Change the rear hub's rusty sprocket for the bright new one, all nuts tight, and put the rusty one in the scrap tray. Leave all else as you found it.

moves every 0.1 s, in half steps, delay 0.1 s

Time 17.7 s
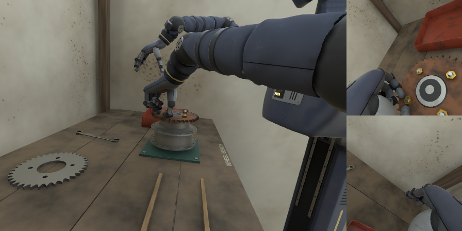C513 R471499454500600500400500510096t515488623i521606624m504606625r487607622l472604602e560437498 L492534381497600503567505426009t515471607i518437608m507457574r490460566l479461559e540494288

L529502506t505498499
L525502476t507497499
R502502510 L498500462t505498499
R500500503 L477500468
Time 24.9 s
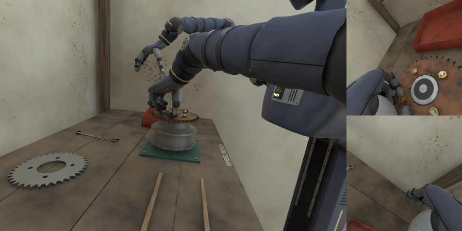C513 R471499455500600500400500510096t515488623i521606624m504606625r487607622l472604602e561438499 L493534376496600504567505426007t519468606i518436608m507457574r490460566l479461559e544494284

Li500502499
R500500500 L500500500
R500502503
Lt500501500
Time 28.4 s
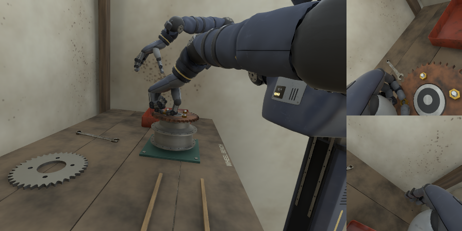C513 R471499454500600500400500510096t515488623i521606624m504606625r487607622l472604602e560437498 L494534380500600500588500452001t518466606i519443607m507457571r491460562l479461556e539490290

L500494500500482500500t500492497m500500497l501499498
L500492500500480500500m500500497r500500497l501499498
L500488500500482500500i502508496m500500497l500499498
L500484500499490502500m500500497r499499497l500500498
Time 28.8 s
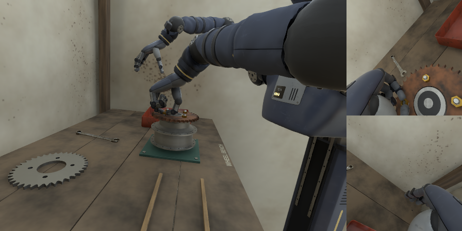C513 R471499454500600500400500510096t515488623i521606624m504606625r487607622l472604602e560437498 L494533380500600500593500464001t517466606i519443609m507456567r491460559l479459553e538490292

L500480500t502491496i502510495m500500497l500500498
L500476497i502511493m500500497l500499498
L498472493502506501500
L499478479500516500500t501491495i500511493m500499499r500499499l500499499
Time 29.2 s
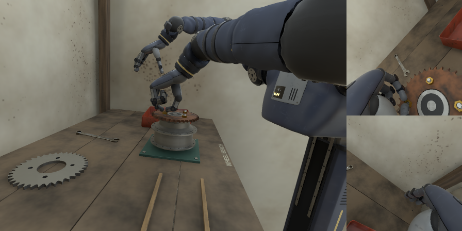C513 R471499454500600500400500510096t515488623i521606624m504606625r487607622l472604602e560437498 L494528379499600500592501462000t518461604i522450606m507456563r490459557l478459551e538488292

L495490462498528499500t501495498i499504498m500498499
L489498450500538497500t499501502i498499502m499500511r500501509l501503508
L492502462501526498500t500498502
L499502486t500497501
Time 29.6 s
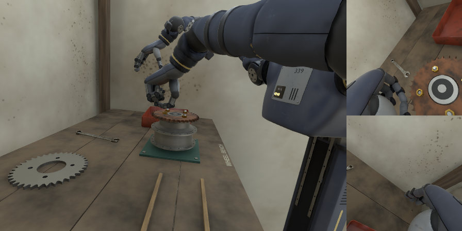C513 R471499454500600500400500510096t515488623i521606624m504606625r487607622l472604602e560437498 L492528371500600500583500444000t517461606i519448608m506457573r490460565l479461558e544489283

L502500501500502500500t500496500i500501500l500500502
Lt501498498i501503498m501500500
Li501504498m500500498r500500498l500499498
Lm500500497r500500497
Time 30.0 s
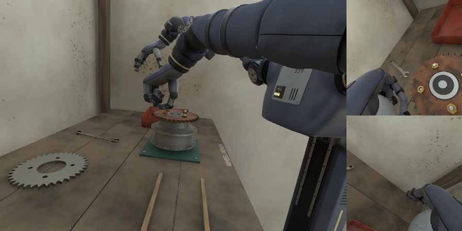C513 R471499454500600500400500510096t515488623i521606624m504606625r487607622l472604602e560437498 L492528371500600500583500444000t518460606i520448608m506457573r490460565l479461559e544489283

L500500500500502500500t500499499r500500498
L499500504502504501500t500502500i500498500m500501500l501500500
L498500509502508501500t500506501i499491500m500500502r500500502l500500501
L497500513503514503500t500508501i498488500l500500502
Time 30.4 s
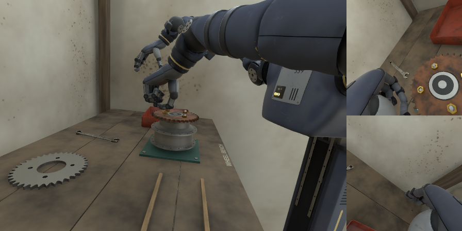C513 R471499454500600500400500510096t515488623i521606624m504606625r487607622l472604602e560437498 L492528372500600501581501441000t518463606i519446608m506457572r490460564l479461558e544490283

L498500519503520503500m500500502r500500502
L496500520502522504500t500504500m500500502
L496500517503520505500r500500501
L497500513503514503500
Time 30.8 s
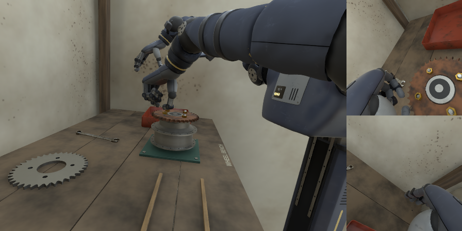C513 R471499454500600500400500510096t515488623i521606624m504606625r487607622l472604602e560437498 L491528376497600503570504429007t518469607i518437608m506457574r490460566l479461559e543491285

L498500509502508501500
hold
hold
L500502500
L501508498
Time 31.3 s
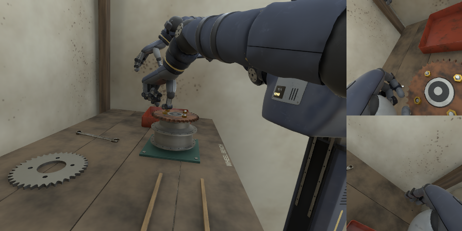C513 R471499454500600500400500510096t515488623i521606624m504606625r487607622l472604602e560437498 L491528378496600504568505427008t518469607i518437608m506457575r490460566l479461559e542492285

L501514498
L500518500
L500520500
L500520500
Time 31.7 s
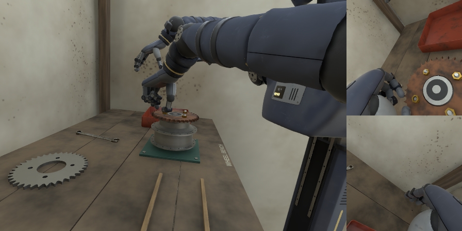C513 R471499454500600500400500510096t515488623i521606624m504606625r487607622l472604602e560437498 L491531377496600504568505427008t518469607i518437608m506457575r490460566l479461559e543494285

L500514500
L502510501
hold
hold
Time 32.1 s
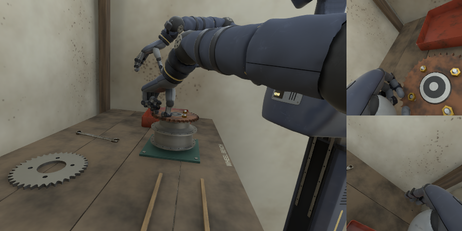C513 R471499454500600500400500510096t515488623i521606624m504606625r487607622l472604602e560437498 L491534378496600504568505427008t518469606i518437608m506457575r490460566l479461559e543495285

hold
L502500517
L506500534
L518500538
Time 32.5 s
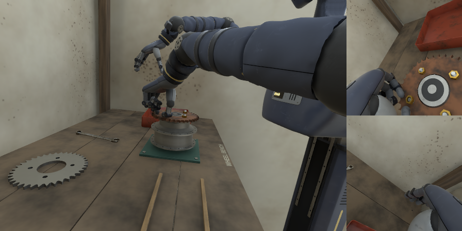C513 R471499454500600500400500510096t515488623i521606624m504606625r487607622l472604602e560437498 L491534381496600504568505427008t517470607i518437608m506457575r490460566l479461559e541495288

L527500530
L529502503e507492488
L520502472500502500500t506498499e525498463
R501500506 L496500458t503499499e524502468
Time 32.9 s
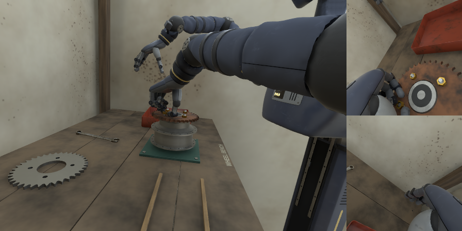C513 R471499455500600500400500510096t515488623i521606624m504606625r487607622l472604602e560437498 L496534380496600504568505426008t518469606i518436608m506457575r490460566l479461559e543495285

L477500465e511502486
L474502500t499500500e491496511
L485500540i500502500
L505498551i500501500
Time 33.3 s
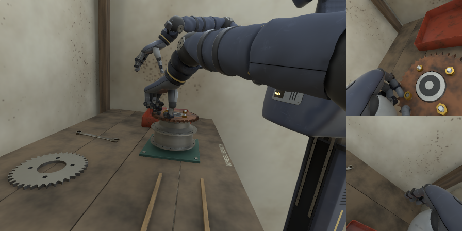C513 R471499454500600500400500510096t515488623i521606624m504606625r487607622l472604602e561438498 L492534380497600504567505426008t518469606i518436608m506457575r490460566l479461559e541495287

R499500504 L520500535
L527502502
L521502471t506497499
R501502508 L495500459t503498500
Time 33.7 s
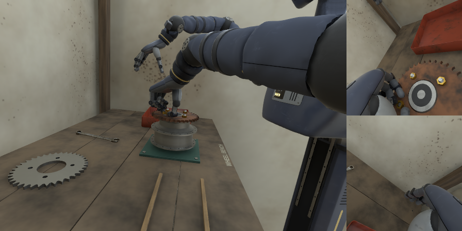C513 R471499454500600500400500509096t515488623i521606624m504606625r487607622l472604602e560437498 L496534380496600504567505426008t517469606i518436608m506457575r490460566l479461559e543495285

R502500501 L477500468t502500500
L473502496t500501500
L484500536t499501500i500502499
R498500499 L505500548
